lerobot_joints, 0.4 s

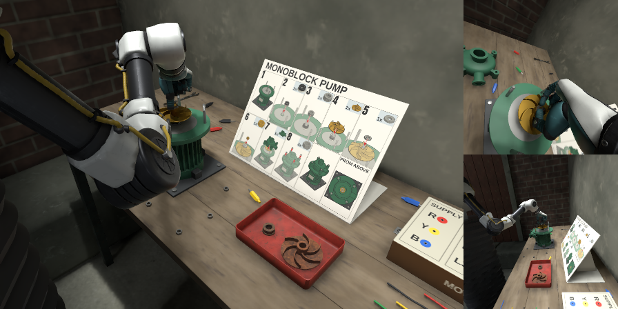R joints 11 30 103 26 -75 9, 495 -376 199, 1 1 -100, 100 -3 1, 1, tips 19 34 107, 20 57 107, 7 45 63, -11 43 56, -22 42 51. Torso joints 443. Base. Camera -315 -438 592, 82 -9 -57, -12 -99 -1
{"j1.pos": 10.6, "j2.pos": 29.8, "j3.pos": 103.1, "j4.pos": 26.4, "j5.pos": -74.7, "j6.pos": 8.8, "grip.pos": 1, "thumb_x.pos": 18.6, "thumb_y.pos": 34.4, "thumb_z.pos": 106.6, "index_x.pos": 19.7, "index_y.pos": 57.0, "index_z.pos": 107.1, "middle_x.pos": 6.8, "middle_y.pos": 44.6, "middle_z.pos": 62.9, "ring_x.pos": -10.5, "ring_y.pos": 42.7, "ring_z.pos": 56.0, "little_x.pos": -22.0, "little_y.pos": 41.9, "little_z.pos": 51.1, "t1.pos": 442.8, "forward.pos": 0.0, "left.pos": 0.0, "turn_left.pos": 0.0}

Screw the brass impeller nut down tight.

{"j1.pos": 11.4, "j2.pos": 22.7, "j3.pos": 102.1, "j4.pos": 7.9, "j5.pos": -78.9, "j6.pos": 25.3, "grip.pos": 0, "thumb_x.pos": 20.7, "thumb_y.pos": 51.7, "thumb_z.pos": 97.1, "index_x.pos": 22.0, "index_y.pos": 41.2, "index_z.pos": 97.6, "middle_x.pos": 6.8, "middle_y.pos": 44.4, "middle_z.pos": 62.7, "ring_x.pos": -10.3, "ring_y.pos": 42.6, "ring_z.pos": 56.1, "little_x.pos": -21.5, "little_y.pos": 41.7, "little_z.pos": 51.3, "t1.pos": 442.7, "forward.pos": 0.0, "left.pos": 0.0, "turn_left.pos": 0.0}
